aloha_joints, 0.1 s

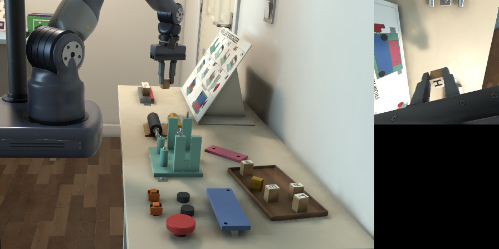R joints -47 42 83 0 55 121, 388 346 109, 0 -1 -100, -96 -27 1, 25. Torso joints 484. Base. Camera 178 -1232 490, 17 93 -32, 98 -16 7
[-0.812, 0.728, 1.456, -0.001, 0.963, 2.105, 0.23, 0.484, 0.000, 0.000, 0.000]

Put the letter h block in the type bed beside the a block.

[-0.906, 0.783, 1.357, 0.004, 1.004, 2.327, 0.01, 0.484, 0.000, 0.000, 0.000]
